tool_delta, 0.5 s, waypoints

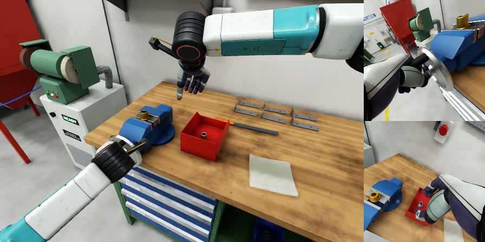R 8 258 514, -23 97 11, 44 0 90, 45, tips 15 17 122, 21 78 123, 4 78 123, -12 78 120, -27 80 107. L -210 472 419, 7 94 35, 75 18 -64, 0, tips 35 -65 100, 19 -32 75, 5 -29 74, -8 -26 69, -19 -28 64. Camera 1446, 0 59 81, 100 0 0

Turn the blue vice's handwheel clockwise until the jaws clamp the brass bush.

R499501500t500500500i500501500m500500500r500500500l500499500 L475531595500499501500t499500501i500500499m500500501r500500499l501499500
